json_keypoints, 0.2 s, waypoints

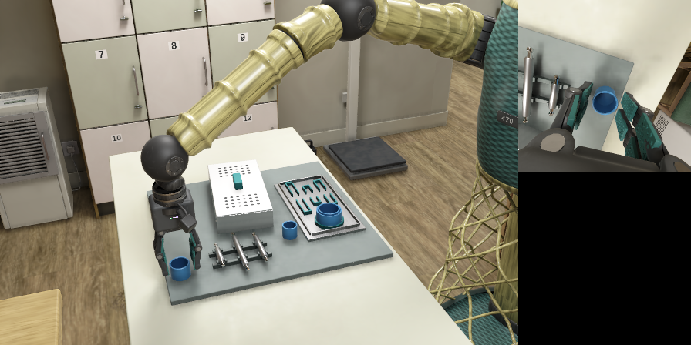R 1003 -135 55, 0 0 -100, 96 -27 0, 51. Base. Camera 1325 762 763, -44 -76 -48, -85 52 -4
{"arm": {"points": [1003.0, -135.2, 175.0, 968.6, -125.6, 55.1, 1036.6, -144.7, 54.9]}, "base": [0.0, 0.0, 0.000]}

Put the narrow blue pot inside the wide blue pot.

{"arm": {"points": [1002.9, -136.3, 175.8, 975.1, -127.2, 55.9, 1030.5, -142.8, 55.7]}, "base": [0.3, 0.0, 0.000]}
